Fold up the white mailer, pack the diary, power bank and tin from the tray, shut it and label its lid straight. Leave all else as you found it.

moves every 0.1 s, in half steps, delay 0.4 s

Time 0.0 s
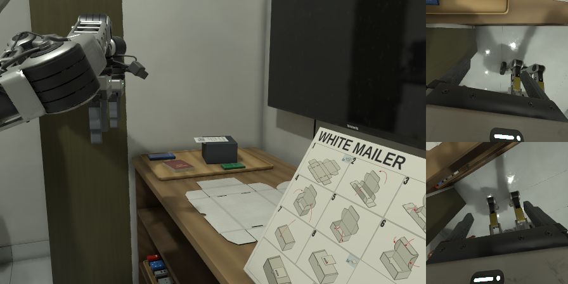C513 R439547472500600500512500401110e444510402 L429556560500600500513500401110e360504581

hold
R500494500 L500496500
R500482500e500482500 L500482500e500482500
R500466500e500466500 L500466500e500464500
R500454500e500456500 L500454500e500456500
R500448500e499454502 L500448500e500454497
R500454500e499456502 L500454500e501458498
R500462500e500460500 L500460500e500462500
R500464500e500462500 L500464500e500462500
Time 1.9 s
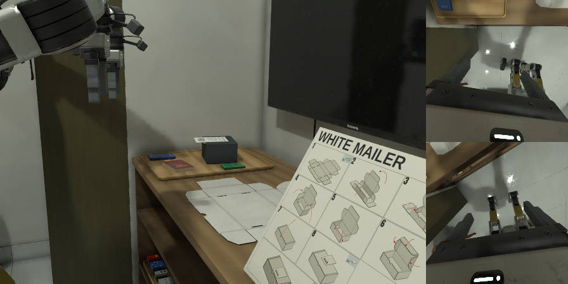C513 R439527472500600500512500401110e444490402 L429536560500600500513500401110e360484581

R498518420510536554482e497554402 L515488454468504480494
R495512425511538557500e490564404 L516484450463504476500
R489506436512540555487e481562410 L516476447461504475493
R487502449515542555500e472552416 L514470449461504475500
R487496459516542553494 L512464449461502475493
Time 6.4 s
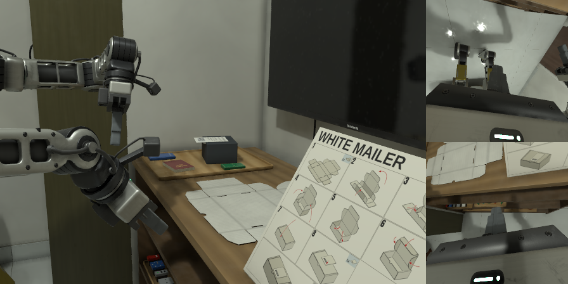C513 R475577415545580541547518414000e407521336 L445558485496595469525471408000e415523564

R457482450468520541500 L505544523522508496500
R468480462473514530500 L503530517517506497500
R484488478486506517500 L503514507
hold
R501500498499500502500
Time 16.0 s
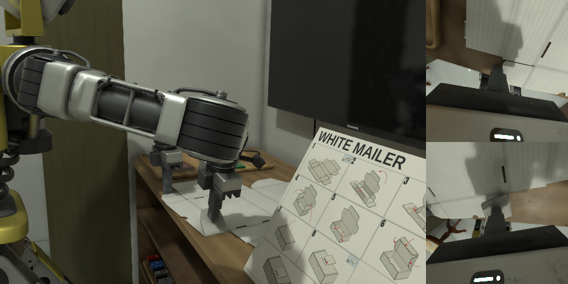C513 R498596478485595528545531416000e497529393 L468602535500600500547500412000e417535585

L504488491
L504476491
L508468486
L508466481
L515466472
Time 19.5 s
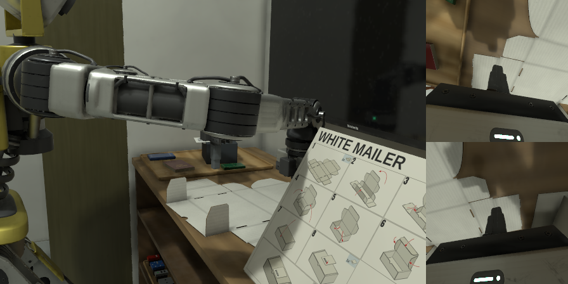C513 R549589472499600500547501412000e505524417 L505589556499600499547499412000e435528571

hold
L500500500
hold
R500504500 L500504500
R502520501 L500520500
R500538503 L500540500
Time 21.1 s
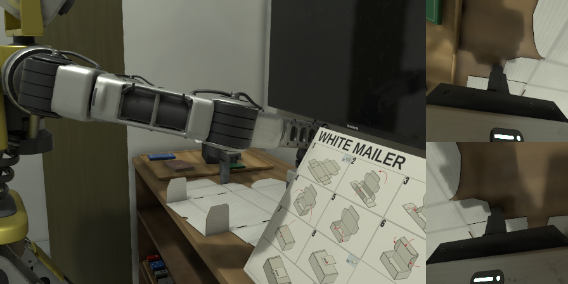C513 R553602476500600500547500412000e505531425 L509602558500600500547500412000e439534563

R493466513502500501500
R492466519 L503502495
R485466528 L501502498
R478468541 L500502500
R469480561508498506500
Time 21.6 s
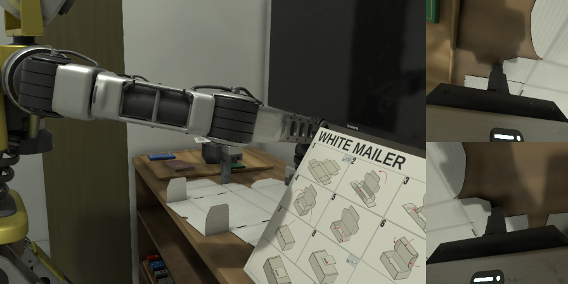C513 R553597477501600499547499412000e505528424 L510602558500600500548500412000e439534562

R461494575517498510500 L502502494498502499500
R453514582527498514500
R464518568530502517500
R472526553533500519500
R479536539532500518500
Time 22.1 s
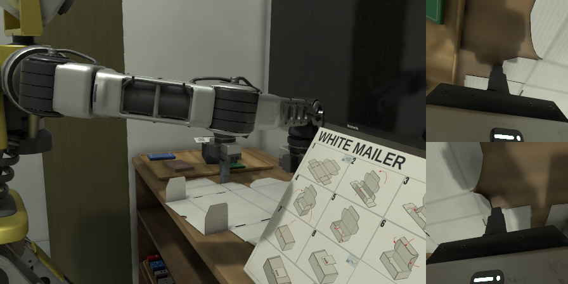C513 R547590488498600505548505412000e506526428 L509602558500600501547501412000e439534563

R488540523523500512500e494528498
R493536513514500505500 Le503496500
R497522505 L505502493
L505500489
R497516500499500502500 L507488487
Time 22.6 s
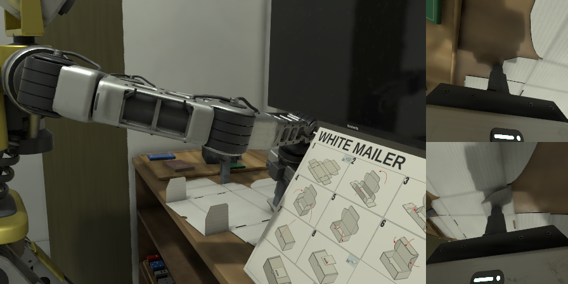C513 R540598501483594531544535417000e504535429 L509602558500600500547500412000e439534563

L507476487
L509468484
L512466479
L517466470
L523470457
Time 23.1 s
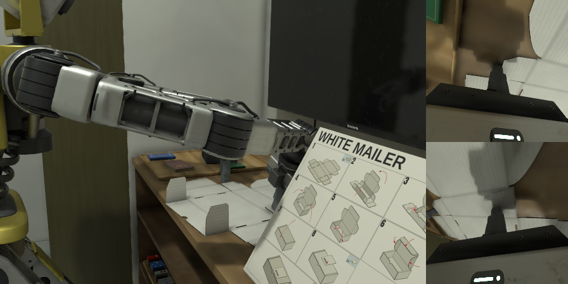C513 R540599502483593533544537418000e504535429 L510599558500600501547501412000e439532563

L533482437489502495500
L541498419481502492500
L541516419475502487500
L536516435470500483500
L530526450466500483500
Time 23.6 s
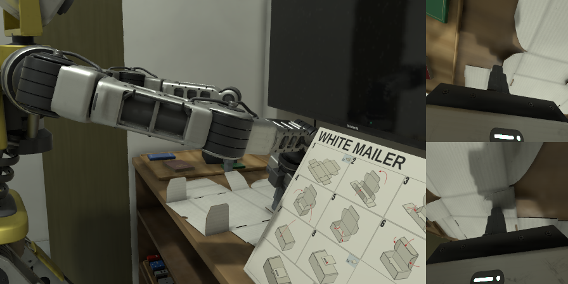C513 R540599501484593533544537418000e504535429 L514589551501600499548499412000e442528560

L523536460467500484500
L515538476478498487500
L508532489489500492500
L503518495
R496512502 L503506500500500500500e502494501
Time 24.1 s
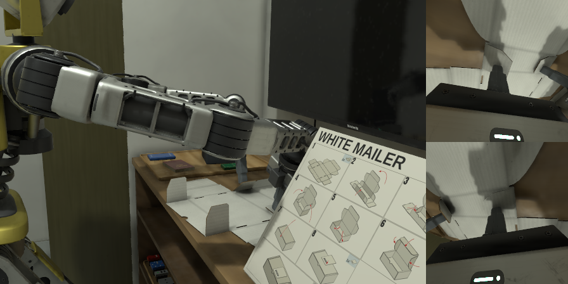C513 R540599501483593533544537418000e504535429 L522596533514595472545469416000e443536554

R501494496494500498500 L497492508507500505500
R505474486485500494500 L493474517514500508500
R516458467475500487500 L483460534525500513500
R525454454468498482500 L475456546532500518500
R530462445464500482500 L470462555535500520500
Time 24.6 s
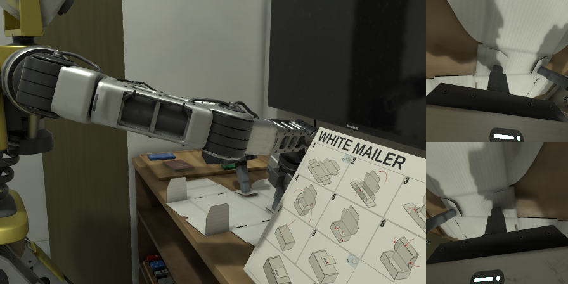C513 R540599501484593532544536418000e504535429 L523599533517594469544465417000e443537555

R531466443466496483512 L468466556533500519500
R524464460479472488500 L462458529522500511500
R513460485493446495525e503472500 L459452495508500503517
R506466499498430499500 L467464460502500501500
R503474507500426500514 L478480430499500502521e504486498
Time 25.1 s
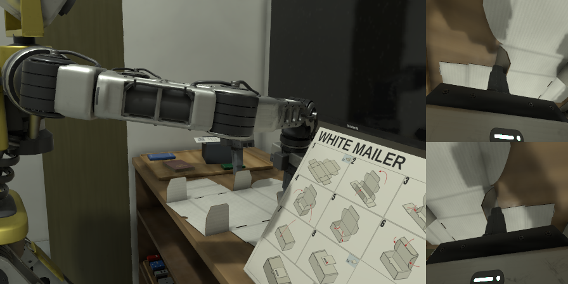C513 R546588489498600504548504412000e506525428 L516588545502600496547496412000e444527557

R500486510500424500500 L486490416499500502500e514492480
R498494513500424500514 L489494416500500500522
R497500515500424500500 L490502414
R496502517500424500514 L491510417499500502530
R496504517500424500500 L495524425
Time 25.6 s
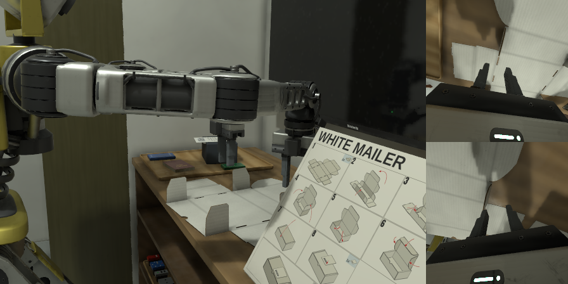C513 R548580488500600500591500458039e506520429 L509580533500600500547500412034e442523561

R496504517500428500507 L497536436500500500515
R497504515500440500500e497496510 L499536453
R497502510500456500500 L500528468
R499500504500478500500 L502514484
R500500500500494500500
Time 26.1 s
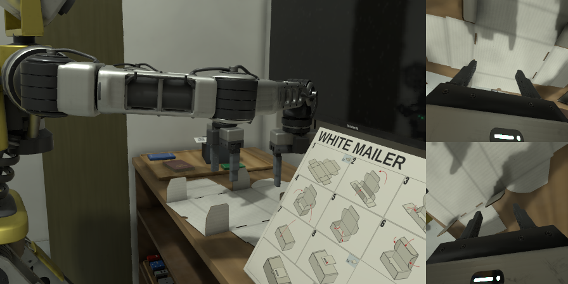C513 R547580492500600500596500528074e506521433 L507584512500600500547500412100e447527551

hold
hold
R499520502 L499528502
R497540500 L499554502
R497554500 L502558501e496522492
R496558499 L502550501
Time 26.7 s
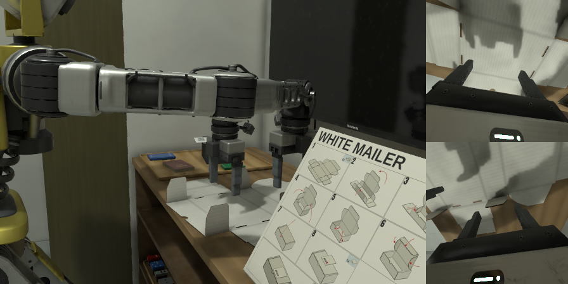C513 R547581494500600500588500547074e506520435 L507588507500600500547500412100e447529548

R494548498 L500542500
R493534495 L500532500
R492516497 L500520500
R493506495
R490494493 L499522502
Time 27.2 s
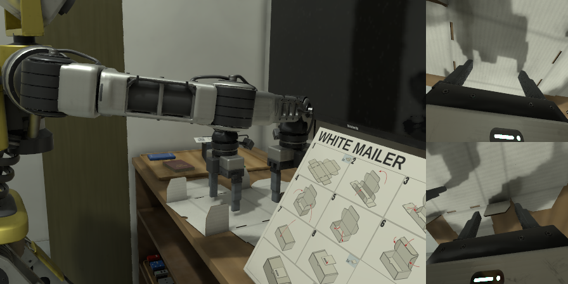C513 R546593494499600500588501547074e505527435 L507601508500600500547500412100e447535546

R489484492
R483478490499500502500 L499522502500500500500
R475474487
R467474484
R461474479497500505500e501482464
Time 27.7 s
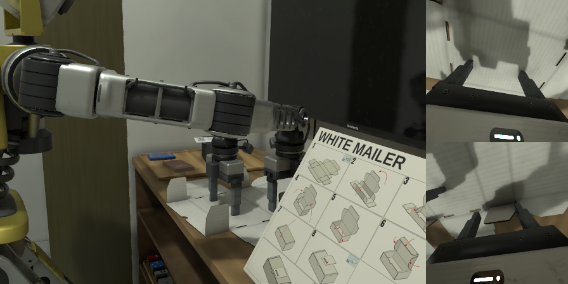C513 R544594493501600501588499547075e505527432 L507601507500600500547500412099e447535546

R456478476496500509500e502480470
R454484475492500514500
R454492475489500522500
R455498477487500525500
R461504479487500525500
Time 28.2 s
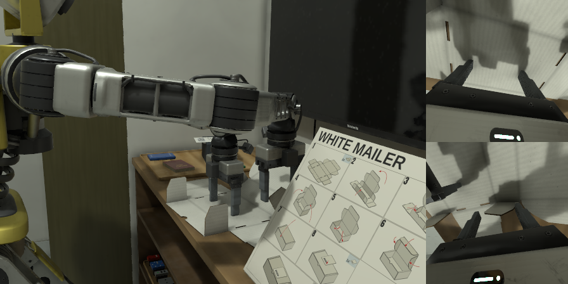C513 R537586489501600500588499547075e506522423 L507601507500600500546500411099e447535546

R468508482488500523500
R478510487490500517500
R483514490493498513500 L499516502500500500490
L495494504502500497500
R492512494495500507500 L490466507504498491481
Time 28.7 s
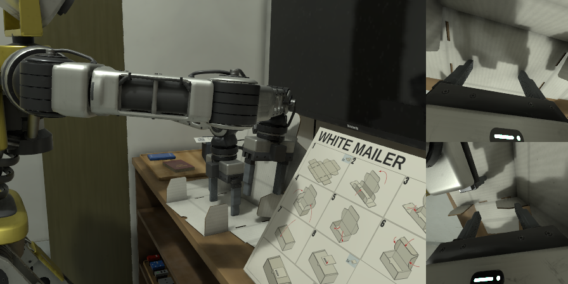C513 R526583484484598492587517546074e506522423 L507601507500600500546500411099e447535546

R493512495 L483428510507498483500e489458553
R493512495495500507500 L473412513511500478485
L455436522517500473500
L436466531519500467487
L423484536520500462500
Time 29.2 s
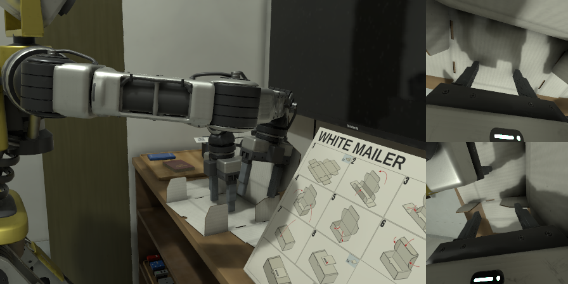C513 R524584482480597490586522545074e506523423 L505596508505600503547500412071e445531553

L416490538521500461493
L424492534519500467500
L443494525514500473500e479490526
L467496516509500484500e490494510
hold
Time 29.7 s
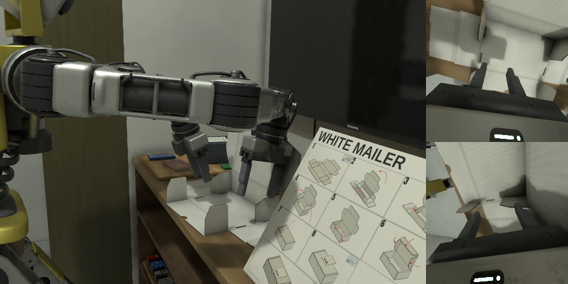C513 R524584482480597490586523545074e506522423 L489583516536591519547500411036e435524571

hold
hold
hold
hold
L502516501507500487500
